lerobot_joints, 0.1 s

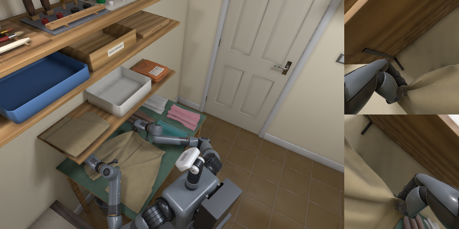R joints 39 46 -42 105 10 -43 53, 706 -100 121, 55 17 -82, 78 25 58, 0, tips 17 30 123, 23 46 123, 6 48 125, -13 48 121. L joints 16 38 -17 117 -23 -60 59, 652 294 175, 71 22 -67, -64 -21 -74, 0, tips 15 -31 123, 23 -46 123, 6 -46 124, -13 -48 121. Torso joints 488. Base. Camera -216 474 1365, 48 -51 -71, -68 -73 7
{"right_j1.pos": 39.1, "right_j2.pos": 45.7, "right_j3.pos": -41.6, "right_j4.pos": 104.7, "right_j5.pos": 10.0, "right_j6.pos": -43.5, "right_j7.pos": 52.9, "right_grip.pos": 0, "right_thumb_x.pos": 17.2, "right_thumb_y.pos": 30.5, "right_thumb_z.pos": 122.8, "right_index_x.pos": 23.4, "right_index_y.pos": 45.9, "right_index_z.pos": 123.4, "right_middle_x.pos": 5.6, "right_middle_y.pos": 48.1, "right_middle_z.pos": 125.0, "right_ring_x.pos": -12.6, "right_ring_y.pos": 47.8, "right_ring_z.pos": 121.3, "left_j1.pos": 16.2, "left_j2.pos": 38.2, "left_j3.pos": -17.2, "left_j4.pos": 116.5, "left_j5.pos": -23.0, "left_j6.pos": -60.5, "left_j7.pos": 59.4, "left_grip.pos": 0, "left_thumb_x.pos": 15.3, "left_thumb_y.pos": -31.0, "left_thumb_z.pos": 122.8, "left_index_x.pos": 23.4, "left_index_y.pos": -45.7, "left_index_z.pos": 123.3, "left_middle_x.pos": 5.6, "left_middle_y.pos": -46.2, "left_middle_z.pos": 123.6, "left_ring_x.pos": -12.6, "left_ring_y.pos": -47.7, "left_ring_z.pos": 120.5, "t1.pos": 488.4, "forward.pos": 0.0, "left.pos": 0.0, "turn_left.pos": 0.0}

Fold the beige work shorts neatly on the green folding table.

{"right_j1.pos": 39.1, "right_j2.pos": 45.7, "right_j3.pos": -41.6, "right_j4.pos": 104.7, "right_j5.pos": 10.0, "right_j6.pos": -43.5, "right_j7.pos": 52.9, "right_grip.pos": 0, "right_thumb_x.pos": 21.1, "right_thumb_y.pos": 62.3, "right_thumb_z.pos": 109.6, "right_index_x.pos": 22.5, "right_index_y.pos": 28.9, "right_index_z.pos": 114.7, "right_middle_x.pos": 5.6, "right_middle_y.pos": 37.6, "right_middle_z.pos": 118.9, "right_ring_x.pos": -12.7, "right_ring_y.pos": 48.2, "right_ring_z.pos": 121.3, "left_j1.pos": 16.3, "left_j2.pos": 38.2, "left_j3.pos": -17.2, "left_j4.pos": 116.4, "left_j5.pos": -22.9, "left_j6.pos": -60.5, "left_j7.pos": 59.4, "left_grip.pos": 0, "left_thumb_x.pos": 20.5, "left_thumb_y.pos": -63.4, "left_thumb_z.pos": 108.9, "left_index_x.pos": 22.4, "left_index_y.pos": -28.8, "left_index_z.pos": 115.1, "left_middle_x.pos": 5.6, "left_middle_y.pos": -37.9, "left_middle_z.pos": 118.8, "left_ring_x.pos": -12.6, "left_ring_y.pos": -47.9, "left_ring_z.pos": 120.5, "t1.pos": 488.5, "forward.pos": 0.0, "left.pos": 0.0, "turn_left.pos": 0.0}
